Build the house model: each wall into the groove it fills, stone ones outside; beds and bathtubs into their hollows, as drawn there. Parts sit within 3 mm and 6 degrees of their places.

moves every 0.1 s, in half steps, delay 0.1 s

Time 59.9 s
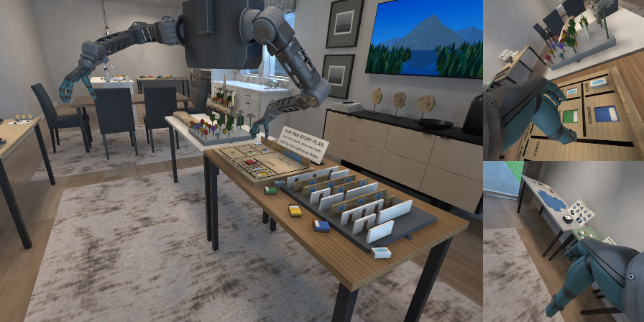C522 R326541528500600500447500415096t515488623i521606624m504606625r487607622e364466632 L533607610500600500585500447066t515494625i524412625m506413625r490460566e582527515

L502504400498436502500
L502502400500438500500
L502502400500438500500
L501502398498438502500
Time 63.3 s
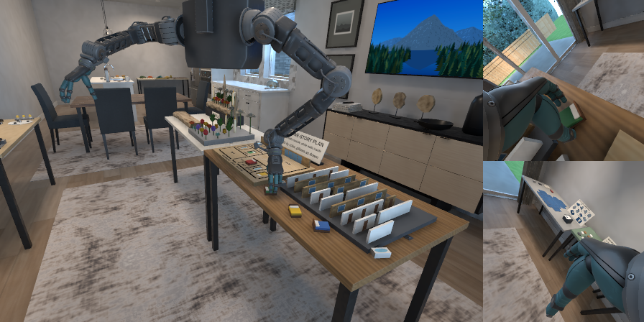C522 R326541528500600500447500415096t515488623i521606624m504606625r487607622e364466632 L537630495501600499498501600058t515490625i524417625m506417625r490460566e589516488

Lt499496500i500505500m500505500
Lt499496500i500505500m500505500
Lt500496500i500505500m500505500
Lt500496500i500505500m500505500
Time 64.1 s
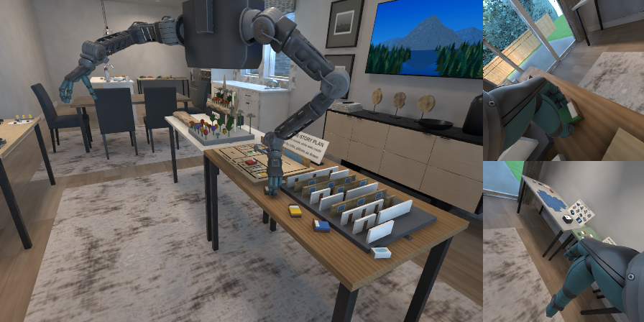C522 R326541528500600500447500415096t515488623i521606624m504606625r487607622e364466632 L537632495501600499498501600038t515482625i524429625m506429626r490460566e588517489

Lt501493498i499503499m500503498r500500499
Lt501487498i499505499m500505498r500500497
Lt501484497i499507499m500507498
Li499507498r500500497
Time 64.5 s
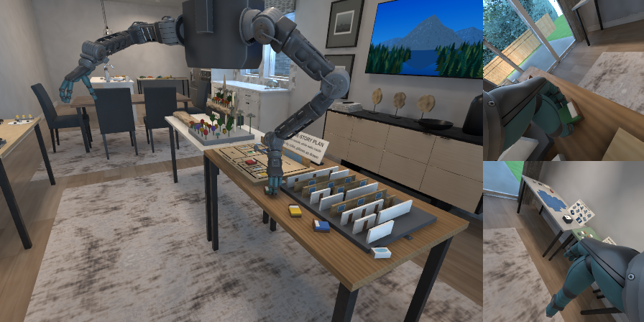C522 R326541528500600500447500415096t515488623i521606624m504606625r487607622e364466632 L537632495501600500498500600036t515481624i524430625m506430625r490460564e588517489

Lt501485497i499509498m500508498r500500497
L500498500
L500482500r500500497
L500460500
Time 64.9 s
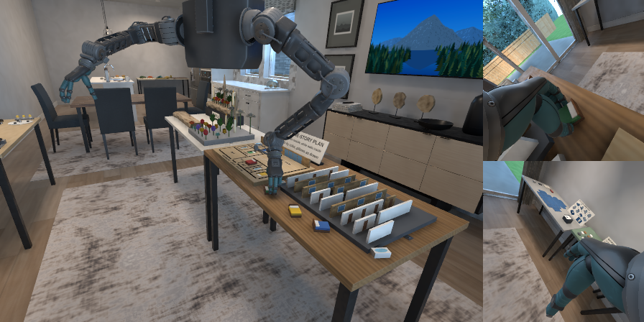C522 R326541528500600500447500415096t515488623i521606624m504606625r487607622e364466632 L537632495501600500498500600035t515480624i524430625m506430625r490460561e589517489

L500432504i499508498r500499497
L499412512
L497406532e519460482
L493414555498504500500r500499498
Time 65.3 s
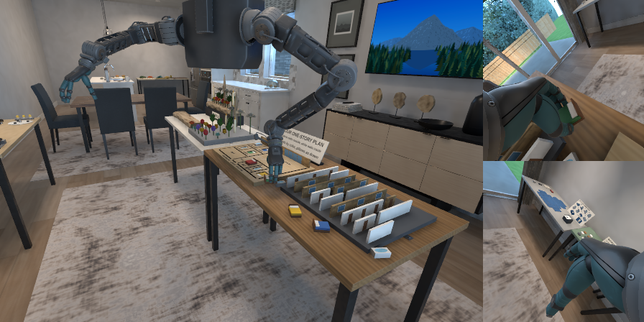C522 R326541528500600500447500415096t515488623i521606624m504606625r487607622e364466632 L536617497501600500498500600035t515480624i524430625m506430625r490459558e593510486

L489444581500522500500
L488476595500540500500
L488496593500552500500
L487500585500558500500
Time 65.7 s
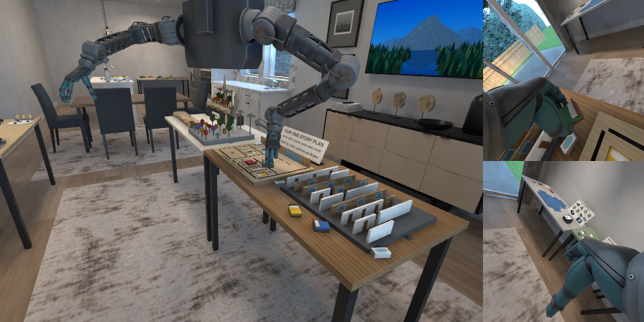C522 R326541528500600500447500415096t515488623i521606624m504606625r487607622e364466632 L534607516501600499523501597035t515480624i524430625m506430625r490458556e595508489

L490500577500560500500
L490500577500562500500
L490502575502562500500
L490502575502560500500
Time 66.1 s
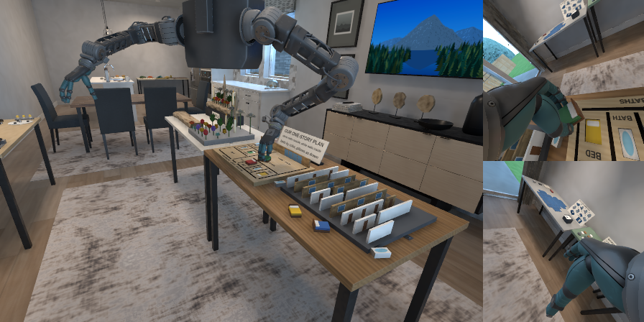C522 R326541528500600500447500415096t515488623i521606624m504606625r487607622e364466632 L531607533501600499563500577035t515480624i524430625m506430625r490458556e594509492

L490500573500560502500e494512499
L488500575500560502500
L488500575502560500500
L490500577502560498500
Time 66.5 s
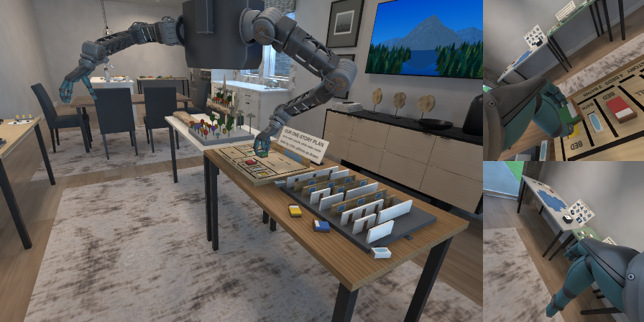C522 R326541528500600500447500415096t515488623i521606624m504606625r487607622e364466632 L529607549500600499591501542035t515480624i524430625m506430625r490458556e593512492

L490500575502562500500
L488500575502562500500
L488500573500560500500
L490500575500560500500
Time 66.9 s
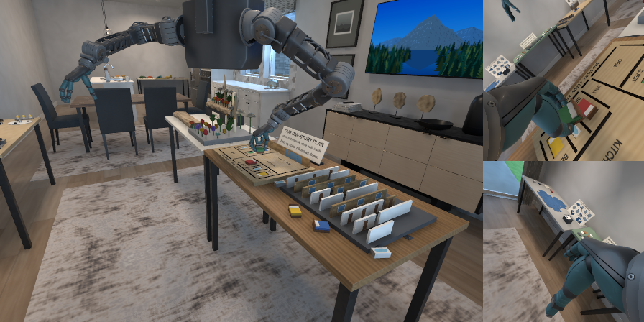C522 R326541528500600500447500415096t515488623i521606624m504606625r487607622e364466632 L527607565500600499600500499035t515480624i524430625m506430625r490458556e591515494

L490500575502560500500e480526506
L490498575502562498500e477532508
L488500575500562498500e473536510
L488500577502562500500e465542513
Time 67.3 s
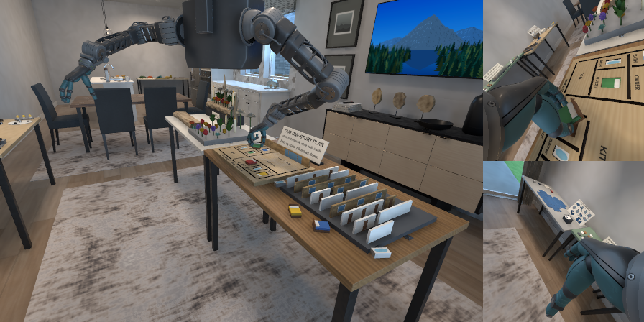C522 R326541528500600500447500415096t515488623i521606624m504606625r487607622e364466632 L525607581500600499589500455035t515480624i524430625m506430625r490458556e587522496

L488500577502560500500e455550512
L488500577500560500500e443558513
L489498583500560498500
L490502591502558498500
